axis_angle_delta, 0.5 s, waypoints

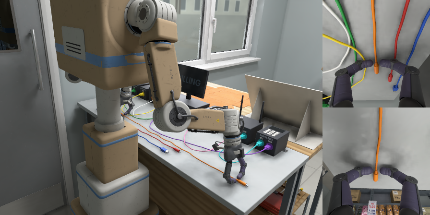R 242 -492 799, 1 -26 -96, 100 1 0, 14, tips 0 -16 130, 0 15 130. L 240 283 799, 0 26 -96, -100 -3 -1, 13, tips 0 15 129, 0 -15 130. Base. Camera -468 -875 1373, 61 70 -36, 76 -65 2

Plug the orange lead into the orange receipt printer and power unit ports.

right position: 0.0 0.0 -0.1; rotation: 0.31 -0.01 0.95 0.1; gripper: 0.0; thumb: 0.0 0.7 0.1; index: 0.0 -0.8 0.1
left position: 0.0 0.0 -0.2; rotation: 0.20 0.82 -0.53 0.1; gripper: 0.0; thumb: 0.0 -0.7 0.0; index: 0.0 0.8 0.0
base: 0.0 0.0 0.0
